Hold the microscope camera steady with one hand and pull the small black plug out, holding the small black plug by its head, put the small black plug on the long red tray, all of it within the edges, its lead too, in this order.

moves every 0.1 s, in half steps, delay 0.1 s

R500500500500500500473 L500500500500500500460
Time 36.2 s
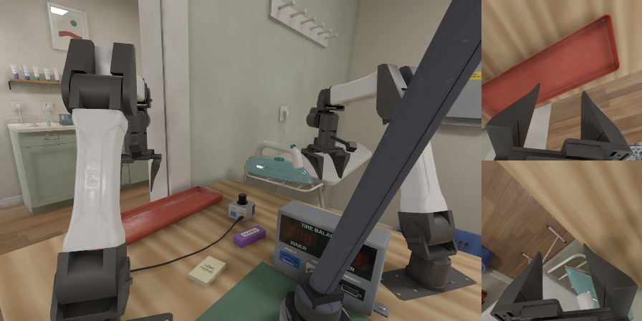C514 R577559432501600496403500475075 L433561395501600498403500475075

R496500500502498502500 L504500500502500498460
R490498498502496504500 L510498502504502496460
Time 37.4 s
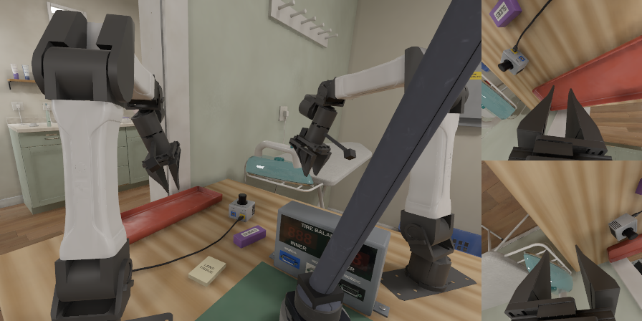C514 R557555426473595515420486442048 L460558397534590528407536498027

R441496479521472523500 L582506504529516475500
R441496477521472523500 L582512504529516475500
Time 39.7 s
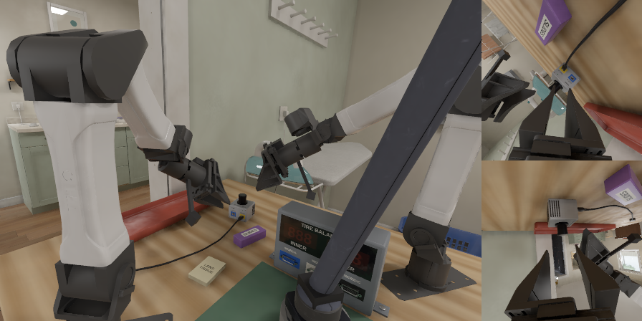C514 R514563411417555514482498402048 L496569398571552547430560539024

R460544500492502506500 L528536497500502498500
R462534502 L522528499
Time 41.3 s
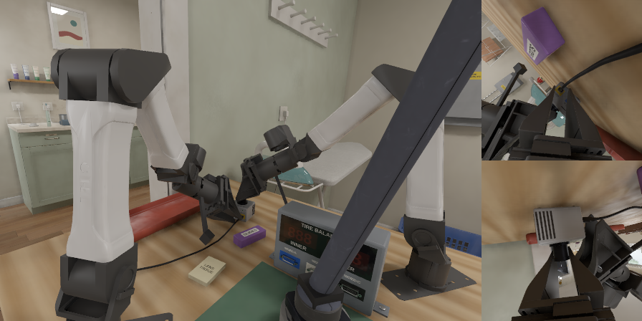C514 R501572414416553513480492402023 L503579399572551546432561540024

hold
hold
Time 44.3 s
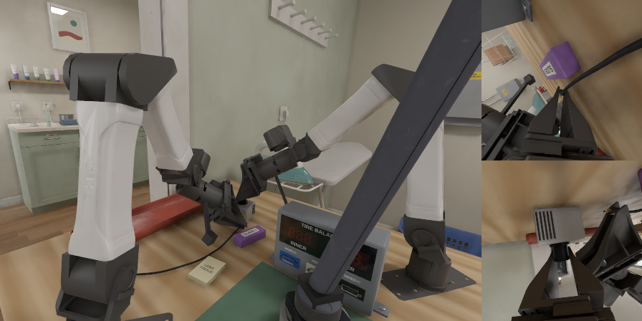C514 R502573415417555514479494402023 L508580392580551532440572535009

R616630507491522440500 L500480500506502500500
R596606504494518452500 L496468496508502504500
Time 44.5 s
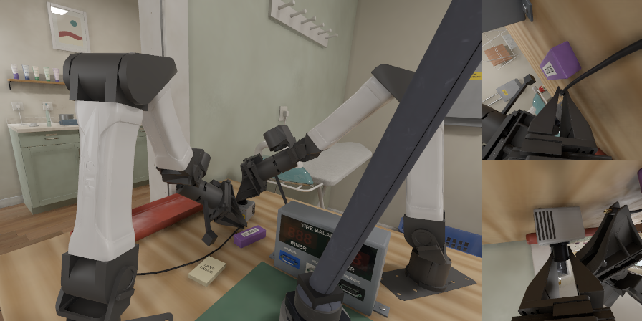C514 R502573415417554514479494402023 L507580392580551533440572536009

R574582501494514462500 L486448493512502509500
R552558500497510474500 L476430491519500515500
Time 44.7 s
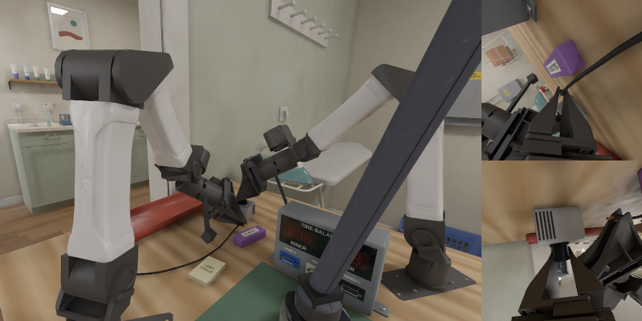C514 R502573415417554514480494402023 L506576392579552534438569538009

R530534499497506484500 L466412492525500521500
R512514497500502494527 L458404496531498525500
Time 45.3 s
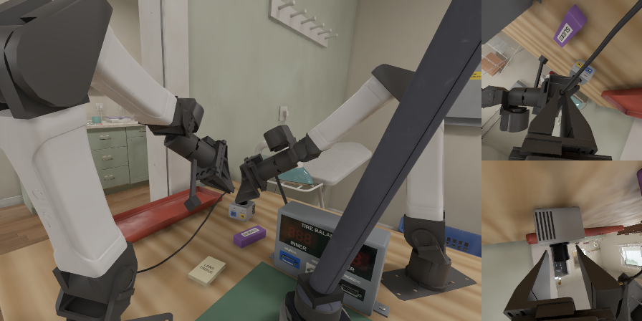C514 R502572414416553513481493402050 L497553391566557548426542552009

R514500501 L454410496533498529500
R526494501 L452412492533500529500
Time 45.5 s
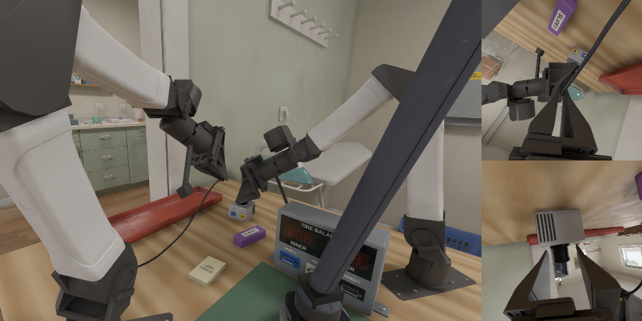C514 R502573414417554513480493402050 L492544391560558555421529554009

R544480496502502498500 L451414484533500531500
R564468491500502498500 L449414480533500531500
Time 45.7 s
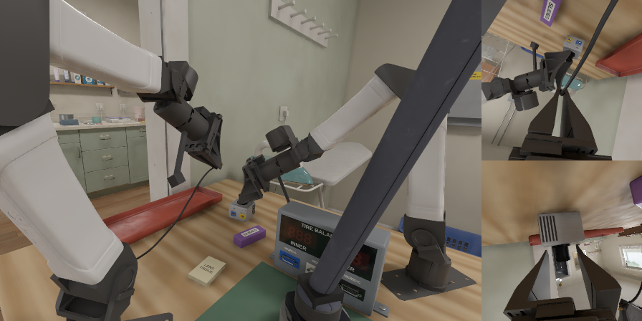C514 R505573414417554514480494402050 L488537390554558561419516557009

R581456486496506496500 L443416477533498529500
R591452482494508492500 L443420471533498529500
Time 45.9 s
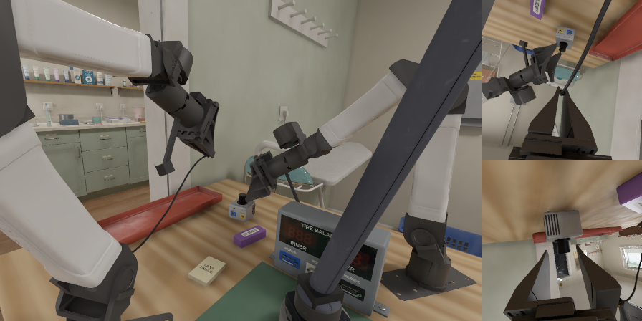C514 R511569414418555515479494403050 L483529388549556567418502557009

R587454480492510490500 L436426467531498529500
R575460481492510490500 L434430465531498529500
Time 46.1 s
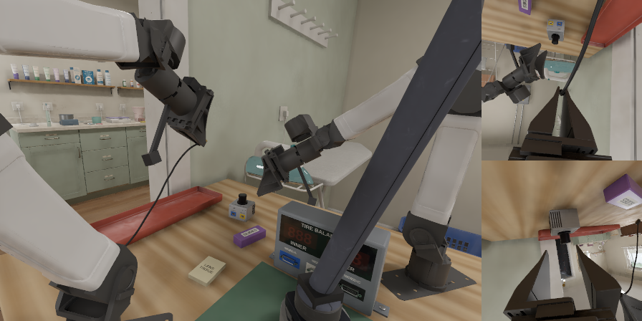C514 R519564413420557516475493403050 L478522385543553573418489556009

R557472485492508492500 L438438467529498527500
R540482490494506494500 L449446468527498523500
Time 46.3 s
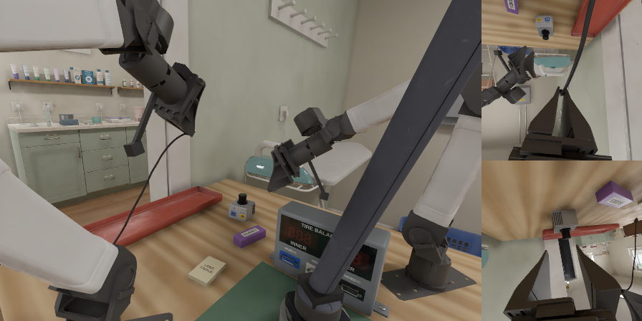C514 R527561411423561517471490405050 L470515382537548579420473554009

R522488495 L463458476521498517500
L473468483515498513500
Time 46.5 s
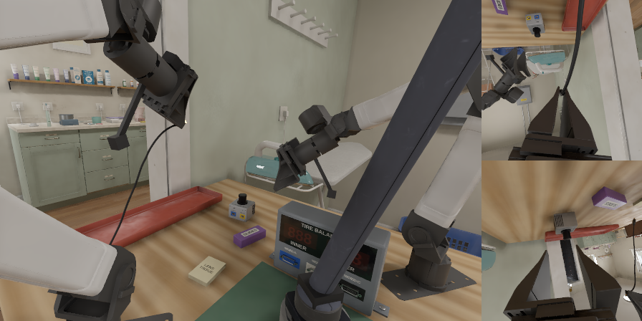C514 R529560410424562517470489405050 L467512379535545582421466552009

R500490502 L486480493
L492488496
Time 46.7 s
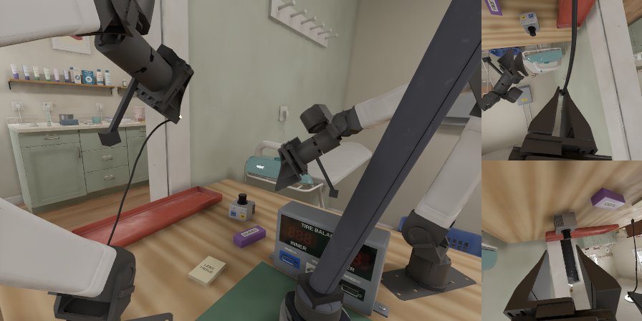C514 R530560410424562517469489405050 L465509378533543584423461550009

hold
hold
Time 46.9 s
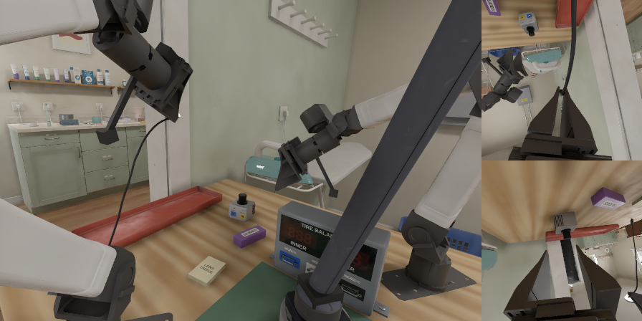C514 R530560410424562517469489405050 L465509378533543584423461550009

hold
L471478483
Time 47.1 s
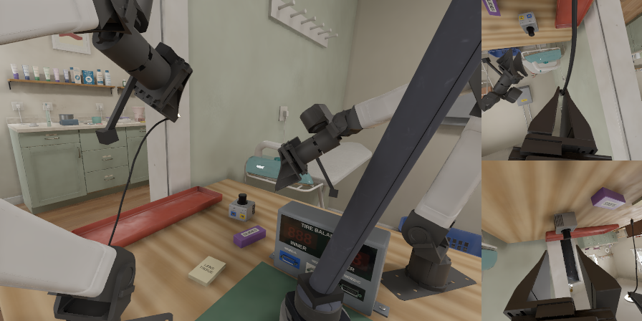C514 R530560410424562517469489405050 L465509378533543584423461550009

L449458470502500502500
L441434479
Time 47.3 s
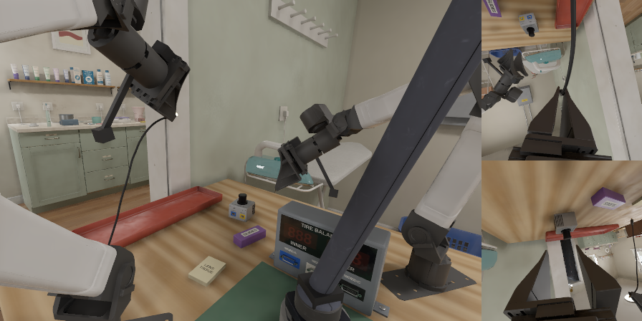C514 R530560410424562517469489405050 L460506376532544584423461550009

L458424504
L476430535
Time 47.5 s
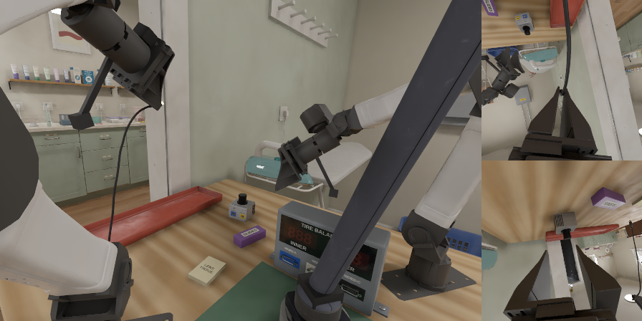C514 R530560410424562517469489405050 L456499375532543584423460550009

L483450557
R500494502 L483474569
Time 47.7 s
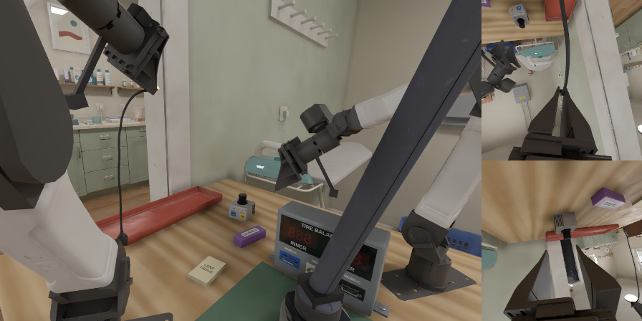C514 R530560410424562517469489405050 L455494380532543584423460550009

L479490571
L471502567
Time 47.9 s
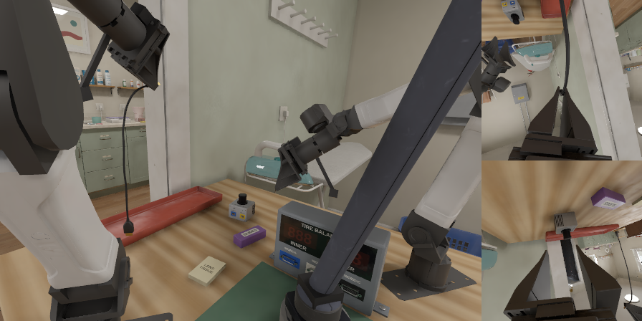C514 R530560410424562517469489405050 L453493385532543584423460550009

L466506554
L462512540
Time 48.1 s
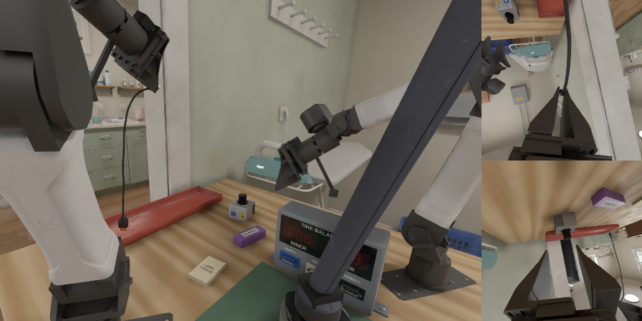C514 R530560410424562517469489405050 L450495392532544584423461550009

L461524528
L459540518
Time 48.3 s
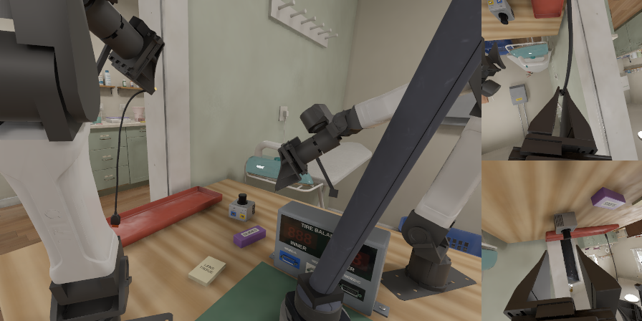C514 R530560410424562517469489405050 L447496394532544584423461550009

L458554512
L475564519498500500500
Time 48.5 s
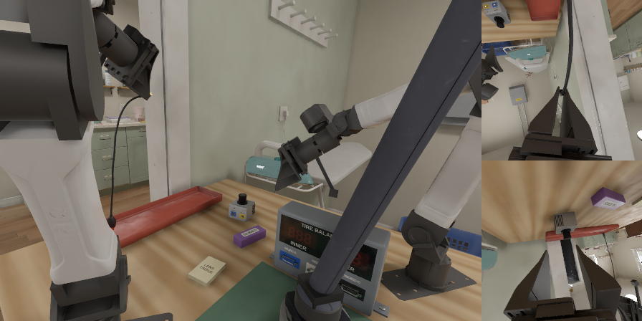C514 R530560410424562517469489405050 L443500395532543584423460550009

L501570528496502500500
L522574545492502502500
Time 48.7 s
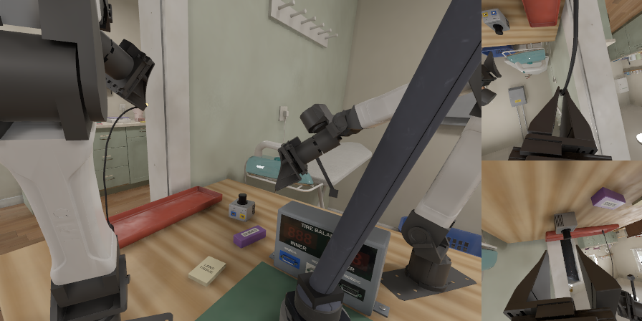C514 R530560410424562517469489405050 L442506397532544584423461550009

L535578560490502500500
L543582572488500501500
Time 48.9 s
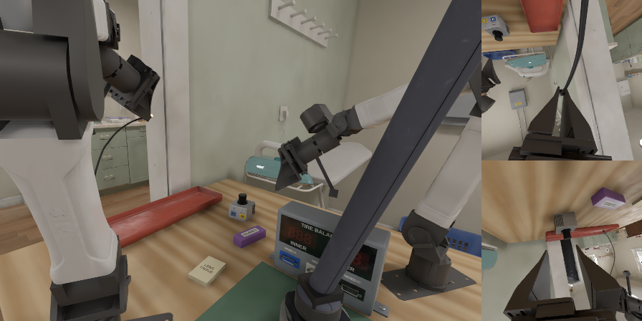C514 R530560410424562517469489405050 L445515403533547582423463552009

L545590576486500501500
L549590576486500501500
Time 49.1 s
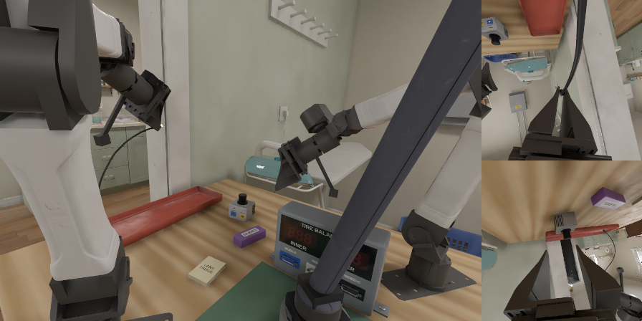C514 R530560410424562517469489405050 L448520408533549581423464553009

L551588574486502501500
L551588570486502499500
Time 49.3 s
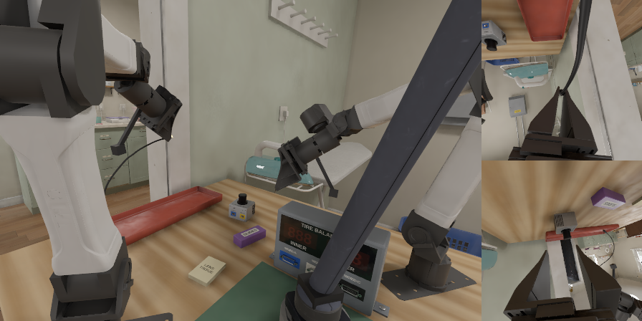C514 R530560410424562517469489405050 L452528416533553578423466555009

L551590566484500499500
L551592564484500501500
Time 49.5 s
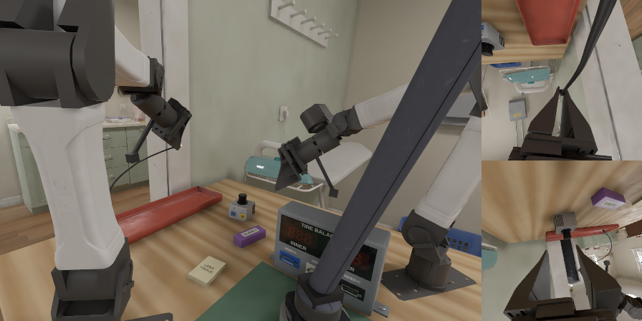C514 R530560410424562517469489405050 L457536422533556576424469557009

L551592564484500501500
L545594562486500501500
